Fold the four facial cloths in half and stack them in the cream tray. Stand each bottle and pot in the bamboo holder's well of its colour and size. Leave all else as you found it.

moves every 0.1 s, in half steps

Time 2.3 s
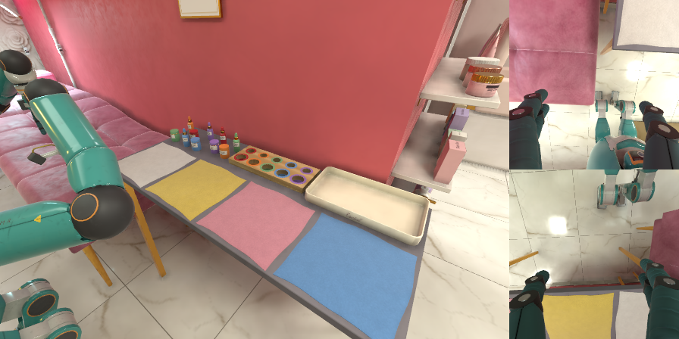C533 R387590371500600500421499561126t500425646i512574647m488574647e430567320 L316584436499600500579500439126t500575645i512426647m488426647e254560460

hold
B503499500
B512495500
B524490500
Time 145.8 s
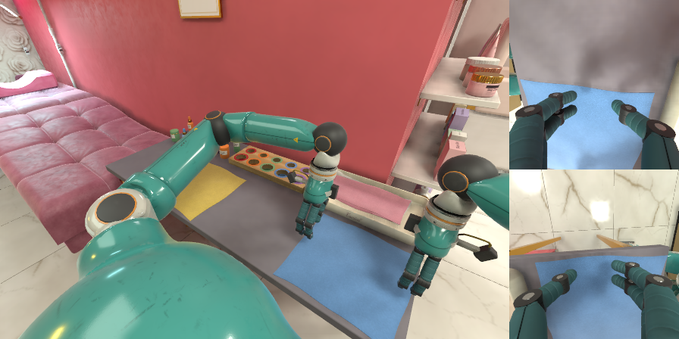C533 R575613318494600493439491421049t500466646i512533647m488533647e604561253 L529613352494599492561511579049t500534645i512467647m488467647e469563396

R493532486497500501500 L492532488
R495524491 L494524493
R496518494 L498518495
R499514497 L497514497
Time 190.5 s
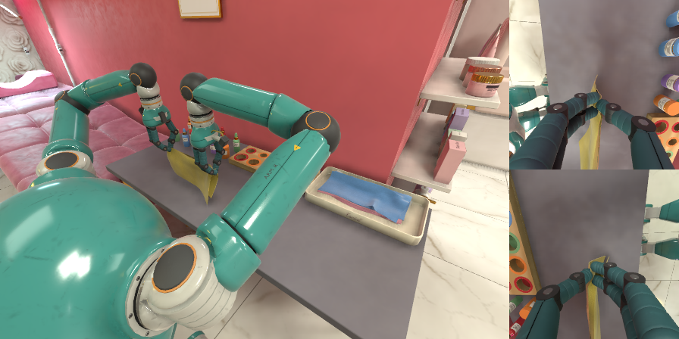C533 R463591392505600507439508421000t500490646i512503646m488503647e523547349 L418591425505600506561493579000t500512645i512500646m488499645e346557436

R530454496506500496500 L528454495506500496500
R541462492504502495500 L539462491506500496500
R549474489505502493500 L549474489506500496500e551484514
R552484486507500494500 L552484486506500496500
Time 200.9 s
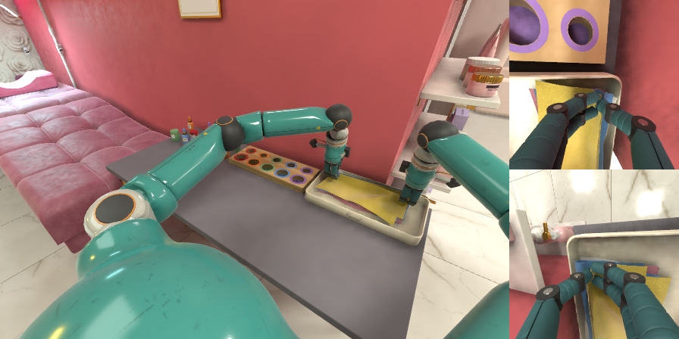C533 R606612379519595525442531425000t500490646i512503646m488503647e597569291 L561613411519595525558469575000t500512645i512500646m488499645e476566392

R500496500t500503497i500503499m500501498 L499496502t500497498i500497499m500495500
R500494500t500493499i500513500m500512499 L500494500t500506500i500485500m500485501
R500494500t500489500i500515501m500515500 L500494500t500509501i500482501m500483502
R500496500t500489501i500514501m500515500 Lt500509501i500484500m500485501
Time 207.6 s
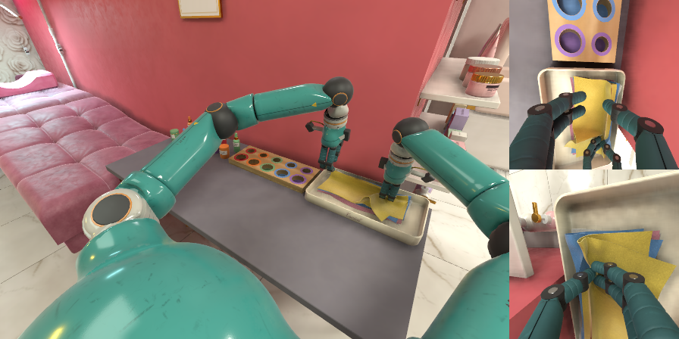C533 R596614385518596522441528424000t500494647i512504647m488506648e592569299 L553596401515597519559476577023t500521646i512481647m488480647e472556392

R501494503t500488499i500513500m500511499
R501494503t500489500m500511500
R501492503m500506500
R502492501t500498500i500502500m500502500
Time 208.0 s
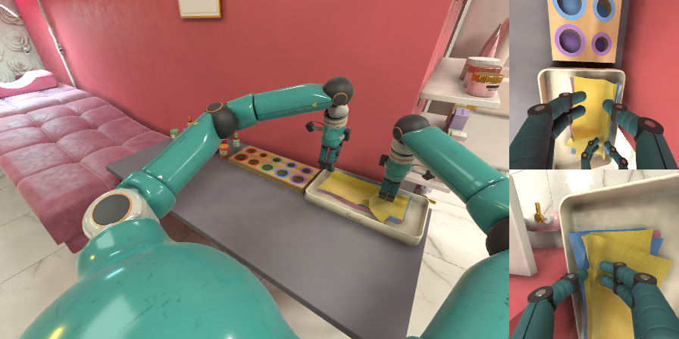C533 R596612386518596522441528424016t500483645i512516647m488516646e591569300 L553596401515597519559476577023t500521646i512481647m488480647e472556392

R500492500
R501490498
R500486496
R500480491e503484488
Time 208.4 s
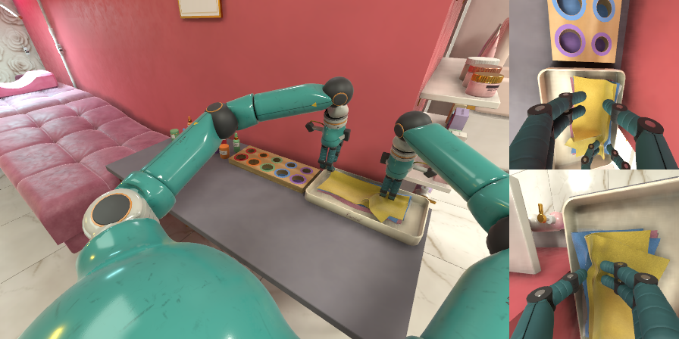C533 R596610386518596522441528424018t500482645i512517647m488517646e591568300 L553596401515597519559476577023t500521646i512481647m488480647e472556392

R499476487
R500480480
R498490475
R498496471
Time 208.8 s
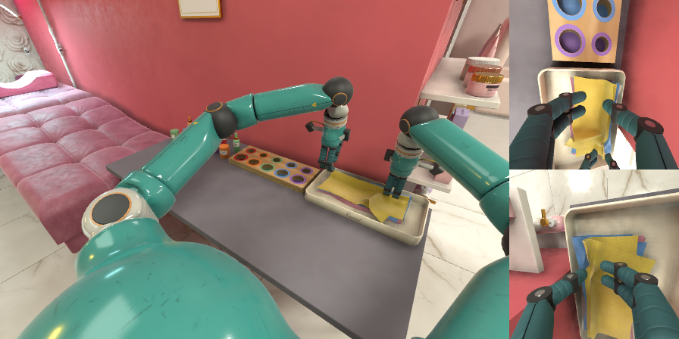C533 R596606382518596522441528424018t500482645i512517647m488517646e593565296 L553596401515597519559476577023t500521646i512481647m488480647e472556392

R496500470
R497502477
R498502484
R500500491
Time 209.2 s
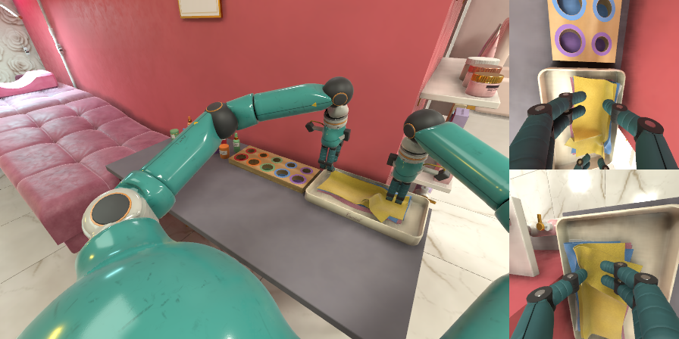C533 R595606377518596522441528424018t500482645i512517647m488517646e595565291 L553596401515597519559476577023t500521646i512481647m488480647e472556392

hold
R500500500
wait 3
R499502502
R497506501500502500500
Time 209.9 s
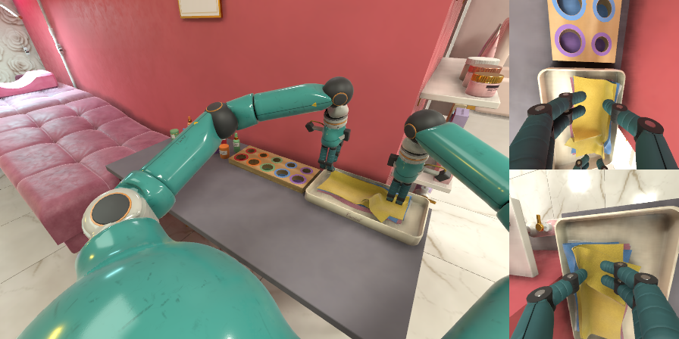C533 R595606376518596522441528424018t500482645i512517647m488517646e596565291 L553596401515597519559476577023t500521646i512481647m488480647e472556392

R497510503500504500500
R494514504500506500500
R494516504500506500500
R494518504500506500500
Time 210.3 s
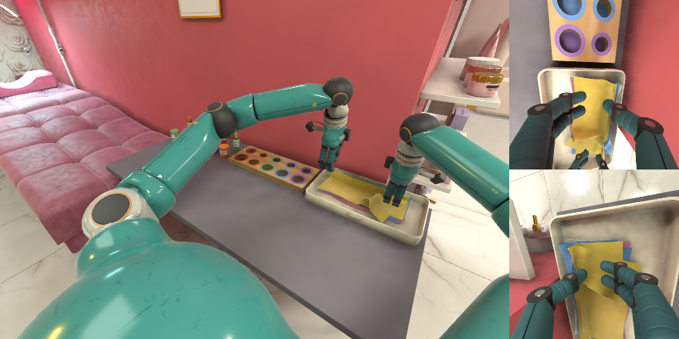C533 R594609377518596521438528427018t500482645i512517647m488517646e595566292 L553596401515597519559476577023t500521646i512481647m488480647e472556392

R497516503500508500500
R497516503500508500500
R497516503502506501500
R497516501502506501500
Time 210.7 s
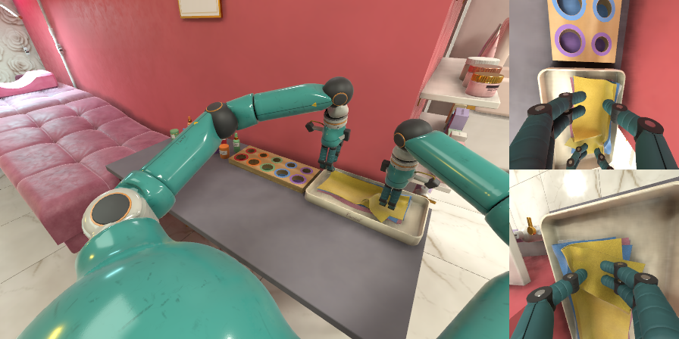C533 R593613378519596521434528430018t500482645i512517647m488517646e595568293 L553596401515597519559476577023t500521646i512481647m488480647e472556392

R500512500
R500510500500504500500
hold
hold
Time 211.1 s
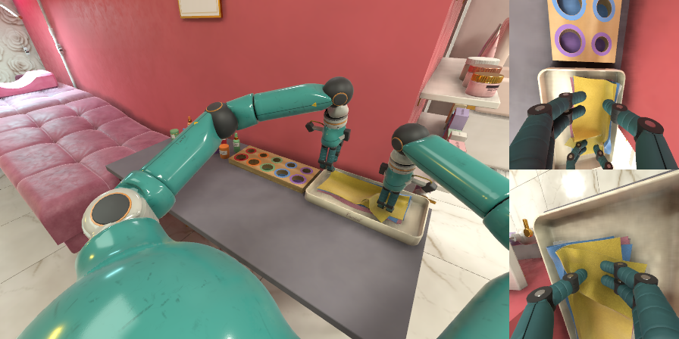C533 R593615378520596520432528432018t500482645i512517647m488517646e595569293 L553596401515597519559476577023t500521646i512481647m488480647e472556392

hold
R502500501
R502502501
hold
R500502500498498499500
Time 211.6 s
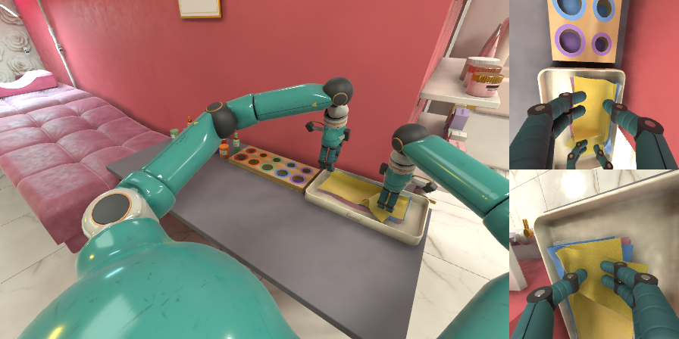C533 R593615378520596520432528432018t500482645i512517647m488517646e595569293 L553596401515597519559476577023t500521646i512481647m488480647e472556392

R504500502500496500500
R506500501500494500500
R509500500500494500500
R510500502500492500500
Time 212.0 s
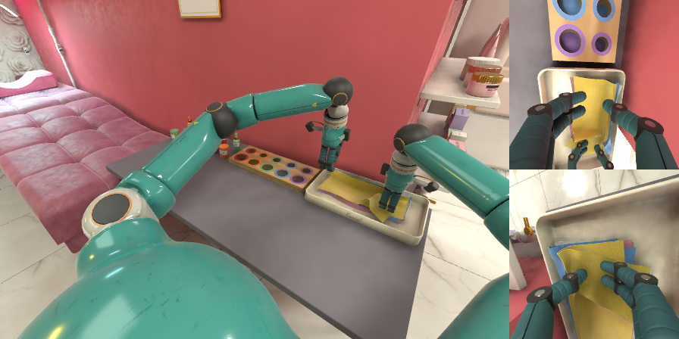C533 R594615378519596521435528430018t500482645i512517647m488517646e595570293 L553596401515597519559476577023t500521646i512481647m488480647e472556392

R510500502500492500500
R510500502500492500500
R506500501
hold
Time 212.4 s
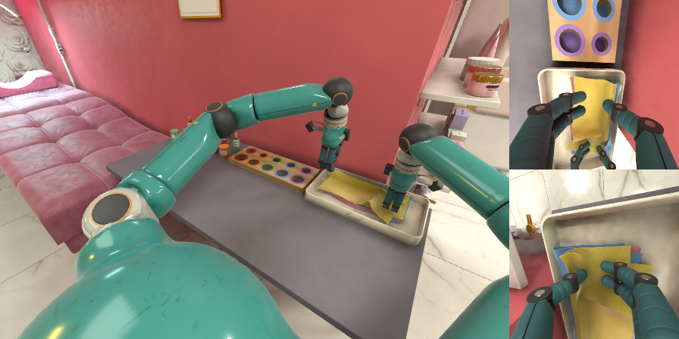C533 R596615378518596522439528426018t500482645i512517647m488517646e596570292 L553596401515597519559476577023t500521646i512481647m488480647e472556392

hold
hold
R502500501500498500500
R504500502
R508502501500496500500
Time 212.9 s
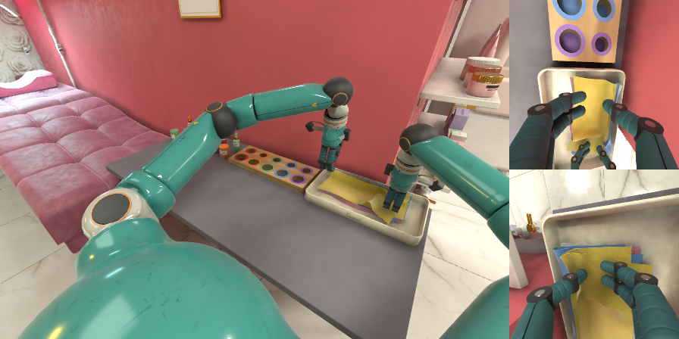C533 R597615378518596522439528426018t500482645i512517647m488517646e596570292 L553596401515597519559476577023t500521646i512481647m488480647e472556392

R510502502500494500500
R512500503500494500500
R513500506500494500500
R513500506500494500500
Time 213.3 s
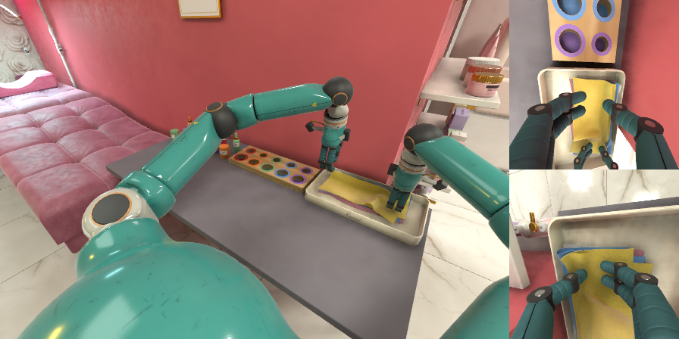C533 R599615379517596522443528423018t500482645i512517647m488517646e596570292 L553596401515597519559476577023t500521646i512481647m488480647e472556392

R512500503500492500500
R514500504500492500500
R514500504500494500500
R511502505500494500500
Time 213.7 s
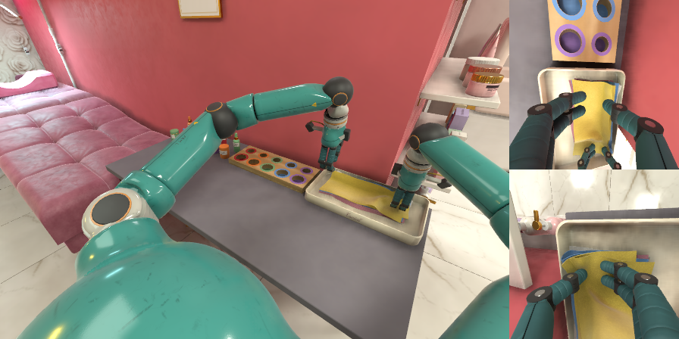C533 R602615380516596523447528420018t500482645i512517647m488517646e596571293 L553596401515597519559476577023t500521646i512481647m488480647e472556392

R511502505500494500500
R509500504
R506500501500498500500
hold
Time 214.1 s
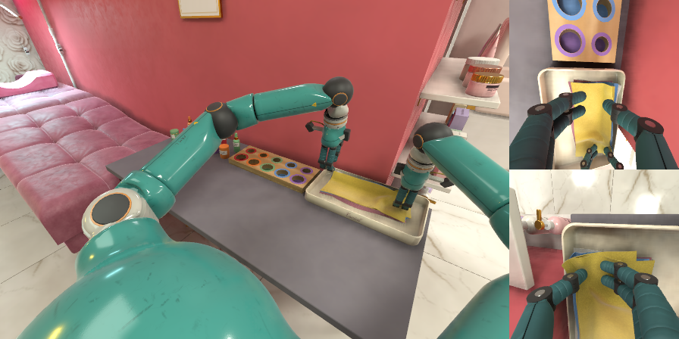C533 R604615381515596523449528418018t500482645i512517647m488517646e595571293 L553596401515597519559476577023t500521646i512481647m488480647e472556392

R502500501i500501500
Re499490497
hold
hold
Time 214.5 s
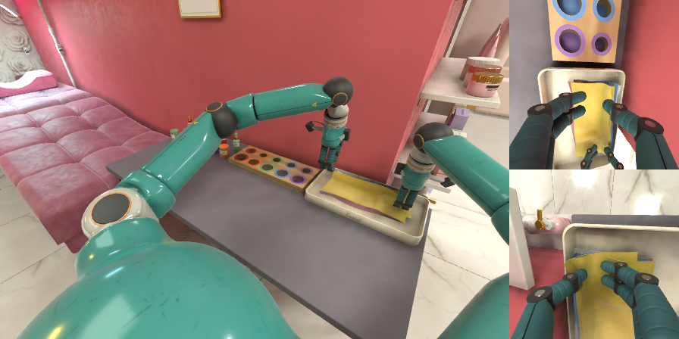C533 R604615381515596524449528418018t500482645i512517647m488517646e595569293 L553596401515597519559476577023t500521646i512481647m488480647e472556392

hold
R500496500
R500490500
R500480500500502500500
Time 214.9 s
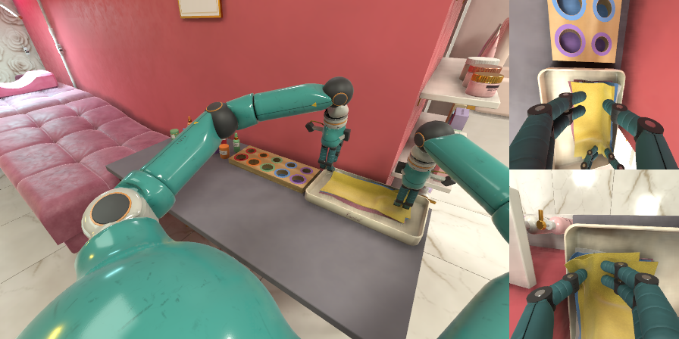C533 R604614381515596524449528418019t500482645i512517647m488517646e595569293 L553596401515597519559476577023t500521646i512481647m488480647e472556392

R500474500497504501500
R501470498497504501500i500499500
R499466497497504501500
R499466493497504501500
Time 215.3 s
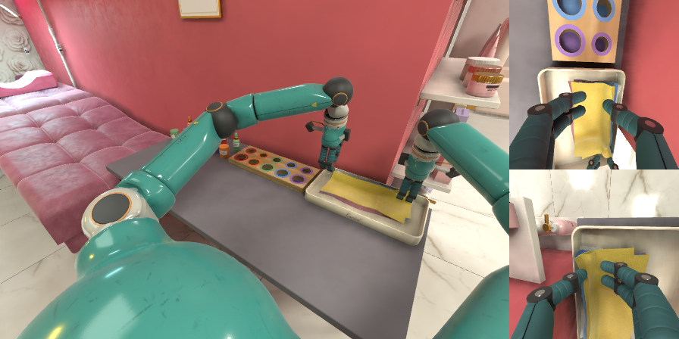C533 R604608380515597522447526420018t500482645i512517647m488517646e594566294 L553596401515597519559476577023t500521646i512481647m488480647e472556392

R499468488497504501500
R500468485497504501500
R499468482497504503500
R498472479498506504500
